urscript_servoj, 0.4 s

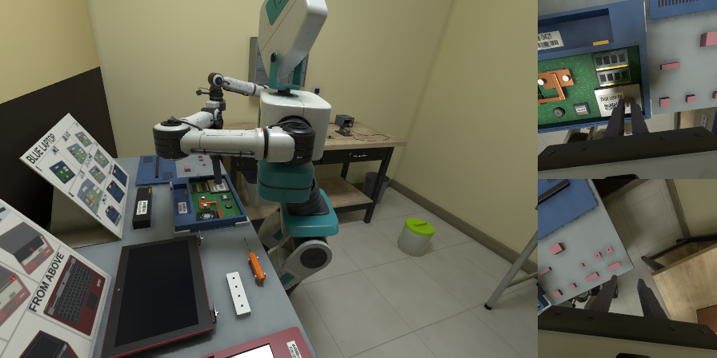R joints 94 86 -81 117 -83 102 -132, 350 -410 118, 0 0 -100, -28 -96 0, 47. L joints 89 6 -91 108 -87 86 -60, 293 -54 35, -10 -4 -99, 31 -95 0, 13. Torso joints 281. Base. Camera 165 865 512, -8 -89 -45, -100 4 9
servoj([1.6468, 1.5001, -1.4072, 2.0459, -1.4522, 1.7824, -2.2971]) # right
rq_move(160) # right
servoj([1.5448, 0.1028, -1.5932, 1.8776, -1.5099, 1.4991, -1.0533]) # left
rq_move(229) # left
set_torso([0.281])
set_base([0.000, 0.000, 0.0000])

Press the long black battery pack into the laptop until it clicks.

servoj([1.6472, 1.4988, -1.4070, 2.0459, -1.4522, 1.7830, -2.2959]) # right
servoj([1.5819, 0.1406, -1.5584, 1.8863, -1.4757, 1.5270, -1.0013]) # left
rq_move(149) # left
set_base([0.000, 0.000, 0.0001])
